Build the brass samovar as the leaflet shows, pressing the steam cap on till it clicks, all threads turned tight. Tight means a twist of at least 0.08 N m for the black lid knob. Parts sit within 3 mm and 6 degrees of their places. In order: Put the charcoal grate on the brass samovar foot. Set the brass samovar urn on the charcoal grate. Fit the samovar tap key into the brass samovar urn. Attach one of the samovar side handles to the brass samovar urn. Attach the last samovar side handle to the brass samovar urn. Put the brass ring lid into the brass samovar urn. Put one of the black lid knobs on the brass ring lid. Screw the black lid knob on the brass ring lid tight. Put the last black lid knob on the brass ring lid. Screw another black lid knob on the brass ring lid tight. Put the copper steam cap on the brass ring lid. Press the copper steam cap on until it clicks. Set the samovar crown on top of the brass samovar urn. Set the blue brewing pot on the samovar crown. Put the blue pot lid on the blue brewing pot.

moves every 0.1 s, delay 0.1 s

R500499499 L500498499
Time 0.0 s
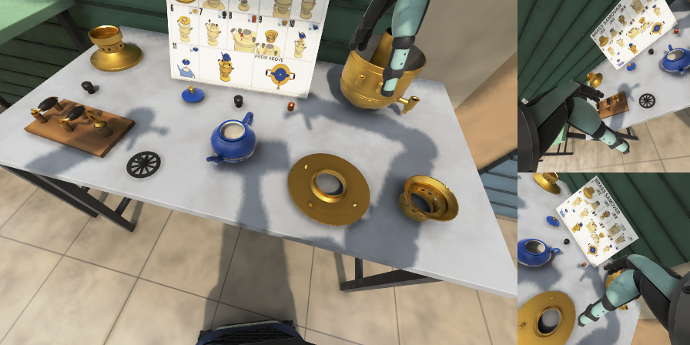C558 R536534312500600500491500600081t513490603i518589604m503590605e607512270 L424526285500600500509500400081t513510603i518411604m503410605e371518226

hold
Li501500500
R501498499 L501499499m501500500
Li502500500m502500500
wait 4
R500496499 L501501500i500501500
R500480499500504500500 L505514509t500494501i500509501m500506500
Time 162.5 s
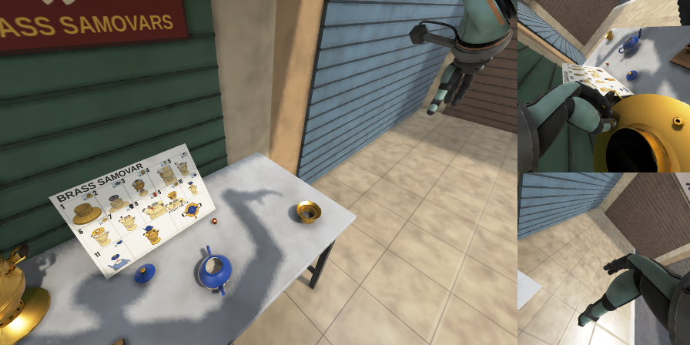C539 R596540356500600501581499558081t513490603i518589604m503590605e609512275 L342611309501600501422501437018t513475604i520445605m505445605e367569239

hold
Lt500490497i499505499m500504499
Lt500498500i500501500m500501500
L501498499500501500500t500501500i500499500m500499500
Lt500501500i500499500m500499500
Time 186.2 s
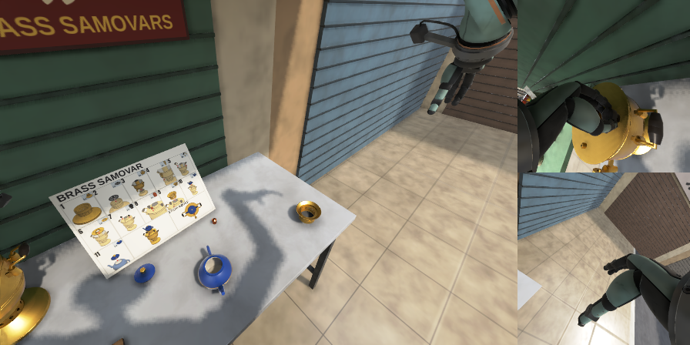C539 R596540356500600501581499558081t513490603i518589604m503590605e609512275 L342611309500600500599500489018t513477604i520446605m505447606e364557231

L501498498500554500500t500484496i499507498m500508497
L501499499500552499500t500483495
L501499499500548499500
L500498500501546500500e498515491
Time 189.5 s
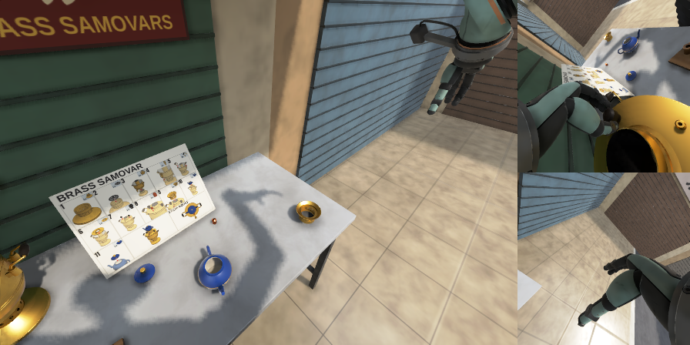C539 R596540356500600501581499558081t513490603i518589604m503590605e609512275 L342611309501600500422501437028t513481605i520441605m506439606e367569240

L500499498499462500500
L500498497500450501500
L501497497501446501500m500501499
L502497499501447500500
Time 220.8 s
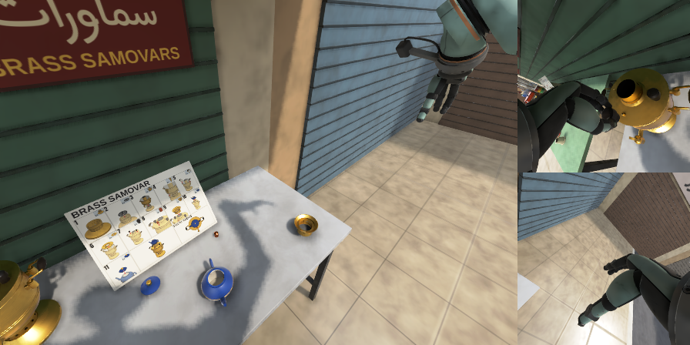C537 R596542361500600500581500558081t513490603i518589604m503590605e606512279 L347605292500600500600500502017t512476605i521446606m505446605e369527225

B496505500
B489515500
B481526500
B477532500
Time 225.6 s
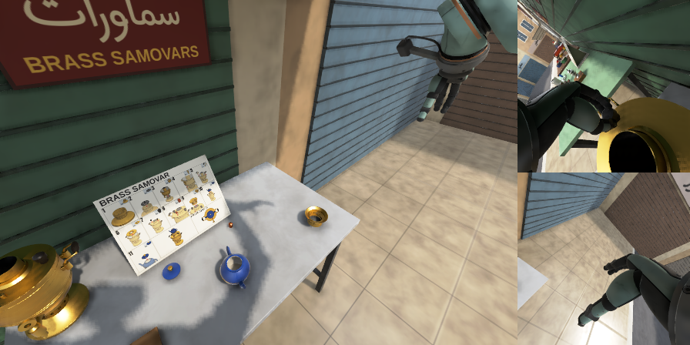C537 R596541361500600500581499558081t513490603i518589604m503590605e606512279 L330622308500600500585500553018t512476605i520446606m506445605e370578248

Lt503483495i497511496
L501500499
hold
hold
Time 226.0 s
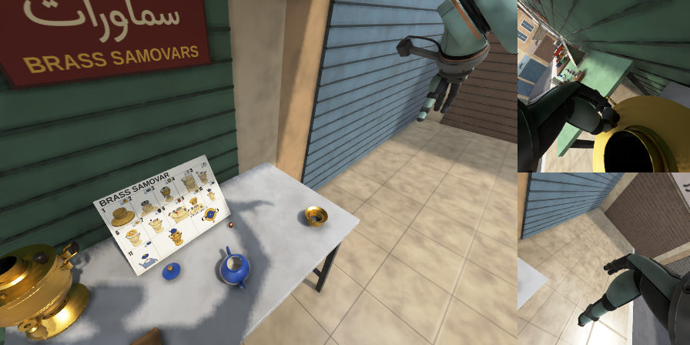C537 R596541361500600500581499558081t513490603i518589604m503590605e606512279 L329624308500600500585500553018t513476605i519446606m506445605e371579249

hold
L501499499501522500500
L501499498501545500500
L500499497500553500500
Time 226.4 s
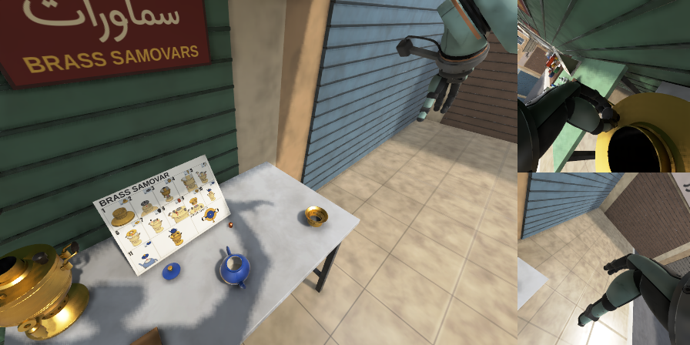C537 R596541361500600500581500558081t513490603i518589604m503590605e606512279 L329624308500600500591500542018t513476605i519446605m506446605e369578244

L500499498500554500500
L501499499500555500500
L501499499500555500500
L501499499500555500500
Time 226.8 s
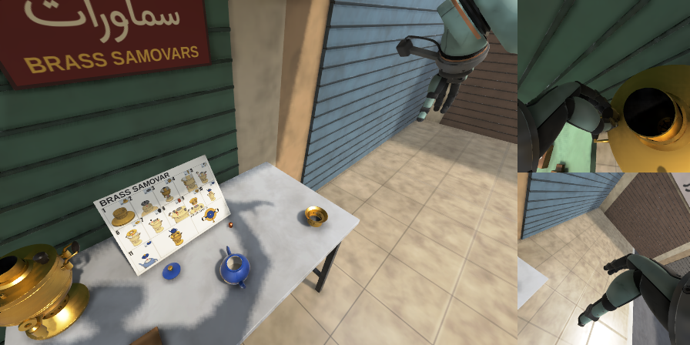C537 R596541361500600500581499558081t513490603i518589604m503590605e606512280 L330624308500600499588499453018t514476605i519446605m506446605e364571226

L500499499501554500500e500500486
L499499499501553500500t500483495m500505499
L499499499500552500500
L499499499500552500500
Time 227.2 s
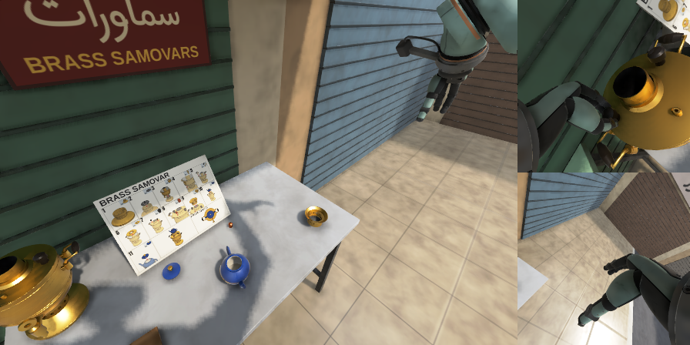C537 R596541361500600500581499558081t513490603i518589604m503590605e606512280 L329624308500600499527499404018t514476605i519446605m506446605e364570219

L500499500501551500500
L502499500502535500500
L502499500
hold
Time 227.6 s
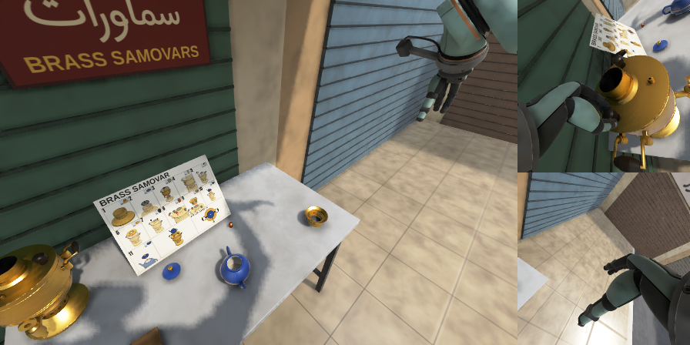C537 R596541361500600500581499558081t513490603i518589604m503590605e606512279 L329624308500600500470500405018t514476605i519446605m506446605e367578231

L501499498499500500500
L501499499t500483495i500511497m500505498
hold
Lt500486496i499508498m500504498
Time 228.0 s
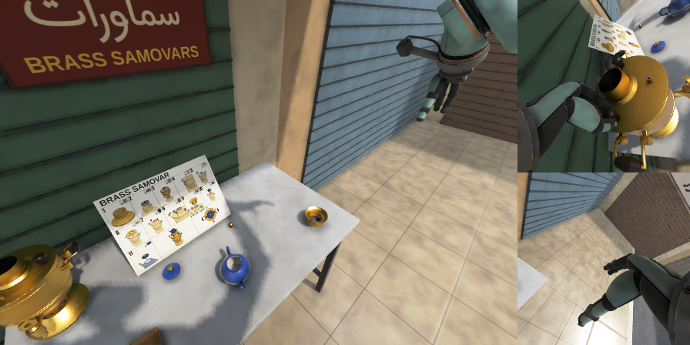C537 R596541361500600500581499558081t513490603i518589604m503590605e606512279 L329624308500600500468500405018t513476605i520446605m506446605e367578232

Lt500495499i499503499m500502500
Lt501500500i499499500m500500501
Lt501501500i499498500m500499500
Lt501501500i499498500m500498500
Lt500502500i499497500m500497500
Lt500504500i500496500m500495500
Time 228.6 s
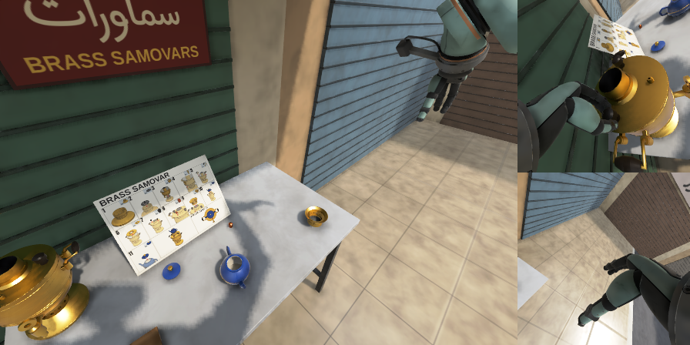C537 R596541361500600500581499558081t513490603i518589604m503590605e606512279 L329624308500600500468500405022t513479605i519444606m506444605e367578232

Lm500497500
Lt500502500i501498500
Lm499500500
Lt500499500
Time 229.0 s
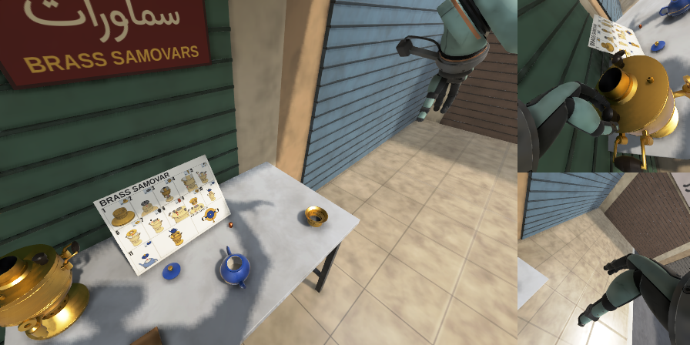C537 R596541361500600500581499558081t513490603i518589604m503590605e606512279 L329625308500600500468500405029t513482605i520440606m506440606e367578232

hold
L502498498500498500500
L502498498500479500500
L501498498500458500500
L501498498500450500500
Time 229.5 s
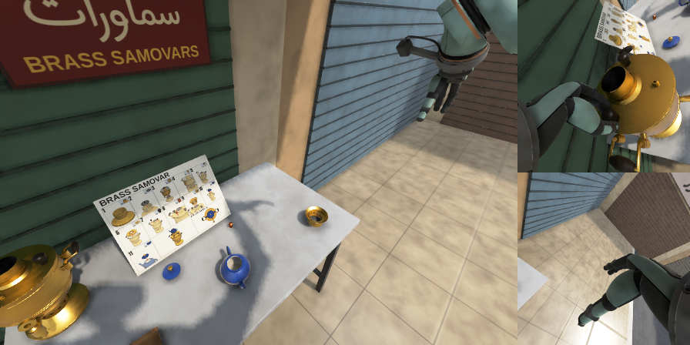C537 R596541361500600500581499558081t513490603i518589604m503590605e607512279 L330625308500600499490499400028t513481605i520440606m505440606e366577227

L502498499501449500500e495472483
L503498500501449500500
L502498500501449500500
L500498500501448500500
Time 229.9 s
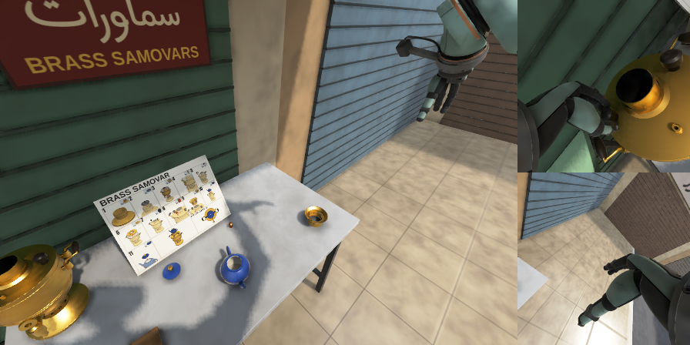C537 R596541361500600501581499558081t513490603i518589604m503590605e606512280 L330625308501600499555499416028t513481605i520440606m505440606e364566220

L499498500501446501500
L500497499500445501500
L500497499500445500500
L501498499499446500500
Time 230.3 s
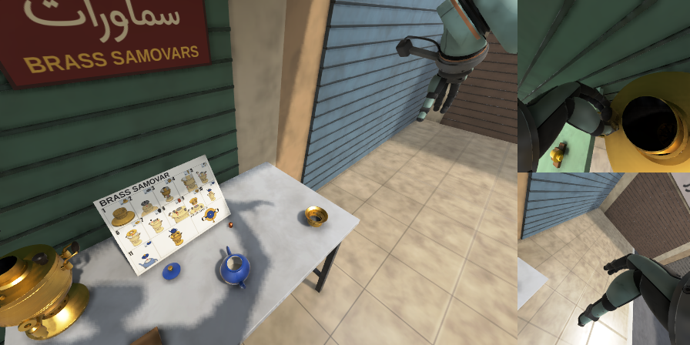C537 R596541361500600500581499558081t513490603i518589604m503590605e606512279 L330624308500600501600500492028t513481605i520440606m505440606e365570229

L502498499499447500500
L502498500499463500500
L502499500499484500500
hold
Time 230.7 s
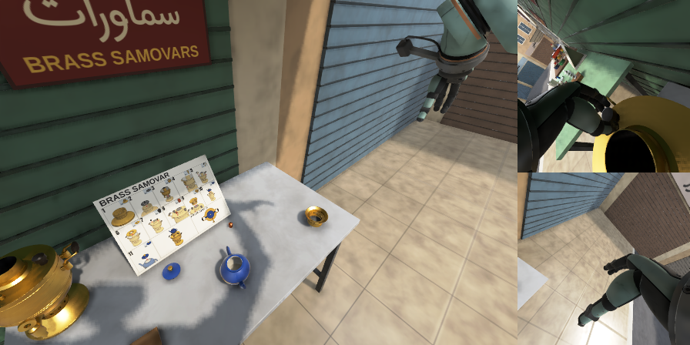C537 R596541361500600500581499558081t513490603i518589604m503590605e606512279 L330624308500600500585500552028t513481605i520440606m505440606e370577246

hold
Lt500497500i500502500m500502500
Lt500493500i500506500m500506500
Li500506500
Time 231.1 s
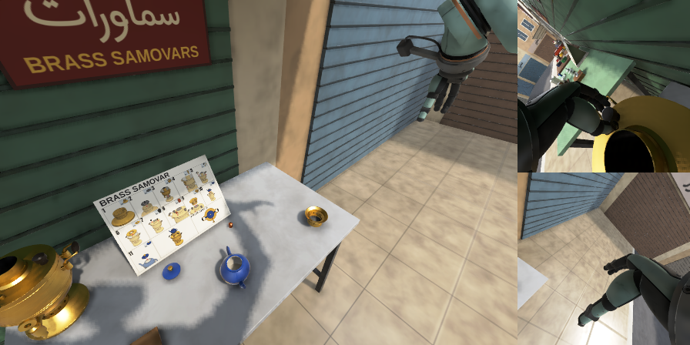C537 R596541361500600500581499558081t513490603i518589604m503590605e607512279 L330624308500600500584500554026t513479605i520441606m505441606e370577248

Lt500494500i500506500m500506500
L501498499t500496499i500503499m500502499
Lt501490497i499505498m500504498
Lt502484494i499508497m500507496
Lt502482493i499509497m500508496
Lt502482494i499510497m500508497
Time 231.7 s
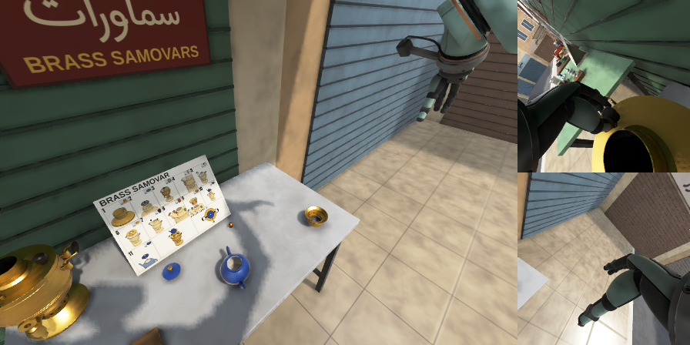C537 R596541361500600500581499558081t513490603i518589604m503590605e607512279 L330625308500600500584500554018t513476605i520444605m505446605e370577248

hold
L501497499500501500500
L501498499500516500500
L500498498500538500500
L500498497500550500500
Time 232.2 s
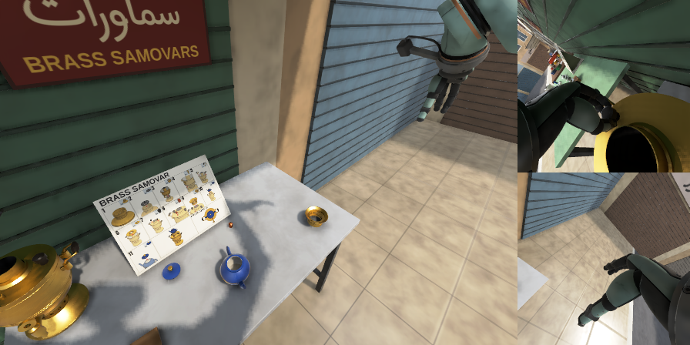C537 R596541361500600500581499558081t513490603i518589604m503590605e607512279 L330625308500600500593500538017t513475604i521445605m505446605e369577245

L501498498501553500500
L501498499501555500500
L501498499500555500500
L501498499500554499500
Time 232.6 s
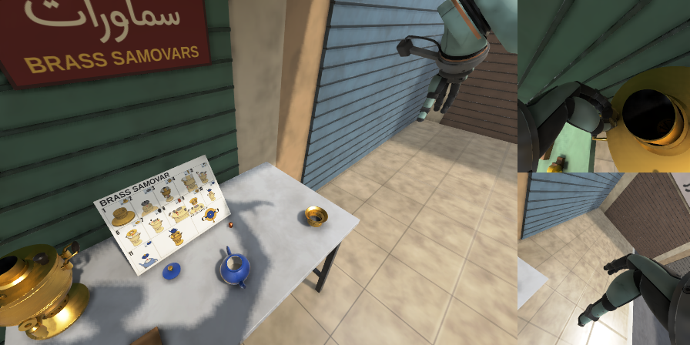C537 R596541361500600500581499558081t513490603i518589604m503590605e607512280 L330625308500600500591500459017t513475604i521445605m505446605e364569227

L501498499500553499500
L501497499501551500500e501509492
L500497499501551501500
L500498499500552501500
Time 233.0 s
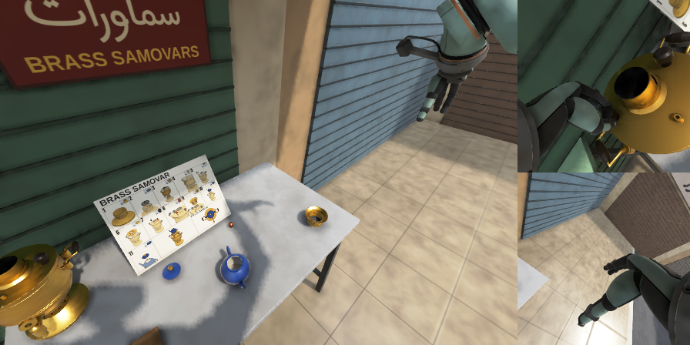C537 R596541361500600500581499558081t513490603i518589604m503590605e607512280 L330625308501600499535499406017t513475604i521445605m505446605e364566219

L501498500500553500500
L503497499501542500500
L505497497501521500500
L504497496
